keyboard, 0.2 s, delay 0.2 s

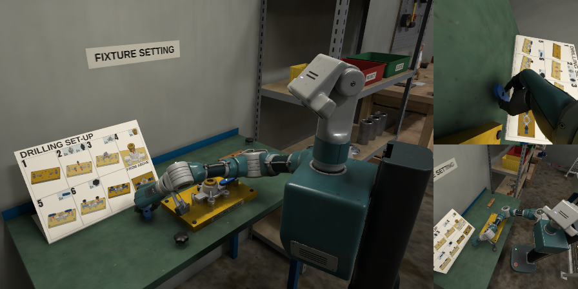R -242 653 881, -18 83 53, -95 0 -32, 9, tips 16 32 124, 15 67 125, 6 44 66, -10 40 59, -21 39 53. Base. Camera 678, 0 42 91, 100 0 0

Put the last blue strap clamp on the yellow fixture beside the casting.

> d1 r3 x9 middle 0 1 -1 ring -1 1 -1 little 0 1 -1
